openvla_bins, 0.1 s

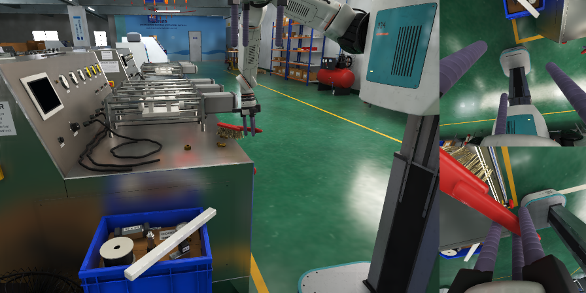R 150 -64 1347, 11 96 25, 69 -26 68, 34. L 86 -271 732, 1 94 34, -20 -33 92, 116. Camera 1252, -1 -94 -34

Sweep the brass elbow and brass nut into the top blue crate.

129 134 129 128 126 128 54 128 128 128 128 128 128 255
